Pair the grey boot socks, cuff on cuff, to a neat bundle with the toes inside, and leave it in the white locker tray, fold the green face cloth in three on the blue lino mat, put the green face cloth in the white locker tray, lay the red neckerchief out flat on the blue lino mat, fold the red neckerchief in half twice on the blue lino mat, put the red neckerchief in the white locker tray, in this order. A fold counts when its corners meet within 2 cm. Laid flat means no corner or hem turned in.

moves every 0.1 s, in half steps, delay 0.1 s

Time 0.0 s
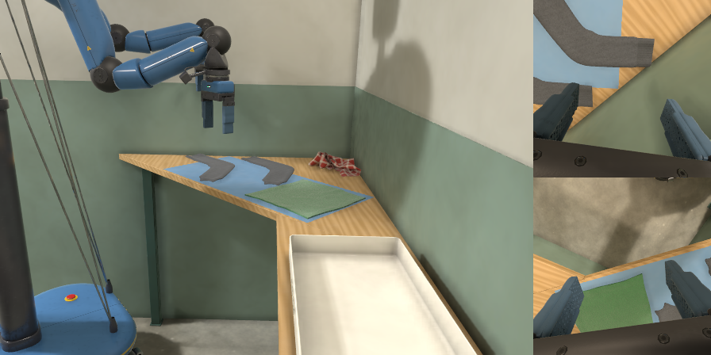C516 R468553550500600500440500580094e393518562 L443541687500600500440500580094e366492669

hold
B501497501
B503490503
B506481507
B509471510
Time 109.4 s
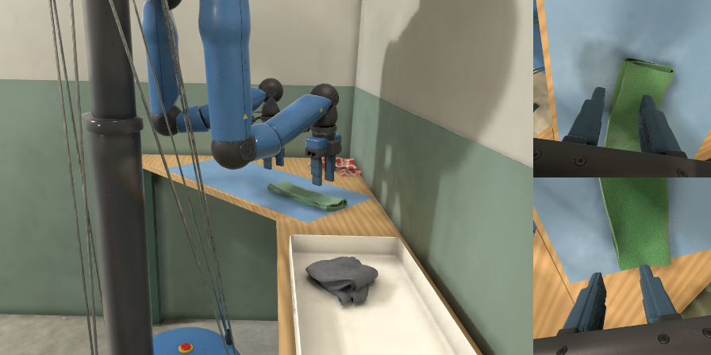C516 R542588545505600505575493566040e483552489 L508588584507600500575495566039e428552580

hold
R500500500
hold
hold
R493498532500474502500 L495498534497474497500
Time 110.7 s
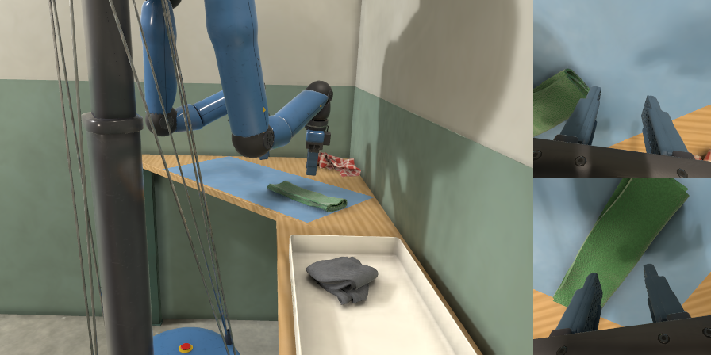C516 R535587574495600508502492600049e493549504 L500587615518598494502505600048e424551578

R484500577509440502500 L458500569485442497500
R484500575509440502500 L453500568485442497500
R483498573509442502500 L451500564485442497500
R485498573511442502500 L448500561484442500500
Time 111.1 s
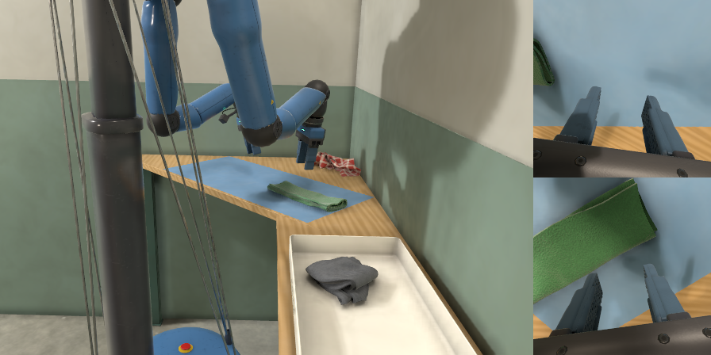C516 R532588591489599509458487590049e498545516 L490587630524597492459518589048e425552577

R485498573513440501500 L445500557482442500500
R486498575512440499500 L443498556482442500500
R487498570510446500500 L446498551484446500500
R491498543506468501500 L466500532490468500500
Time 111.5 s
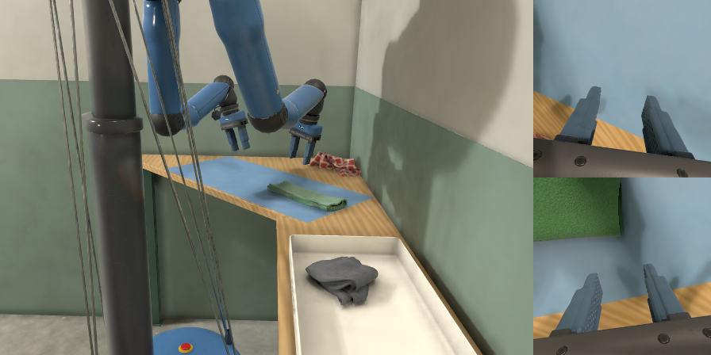C516 R529588608484598511423481561049e502538528 L478587643529595490425529560048e427552579

L488500509496490501500
R500498498502498500500
hold
hold
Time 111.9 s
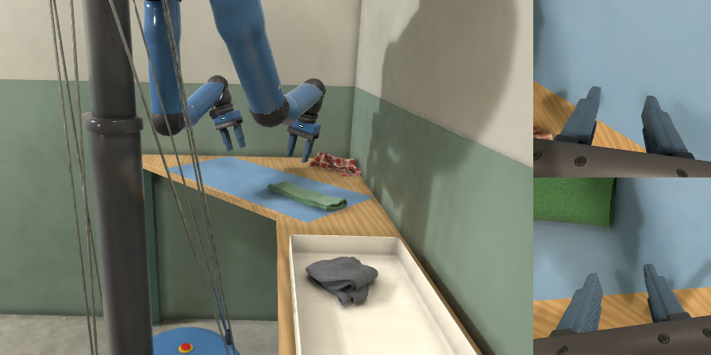C516 R528587611483598511417479552049e503535533 L475587645530595489420531551048e428552580

B500499499
B498492491
B495481477
B492469462
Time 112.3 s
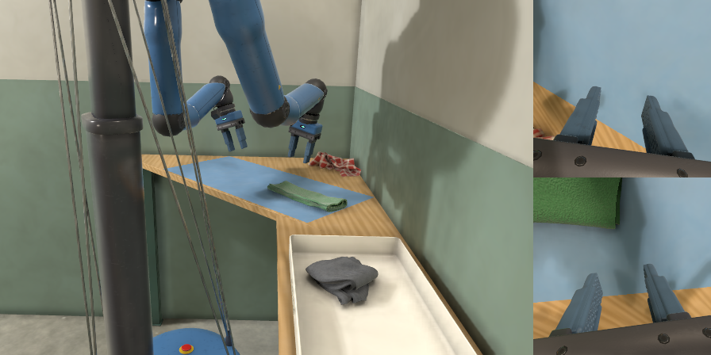C516 R530588608483598511419480554049e503535531 L478588643529595488421531553048e429552579

L504494489 B489460451
B487454445
B487454444
B489458448
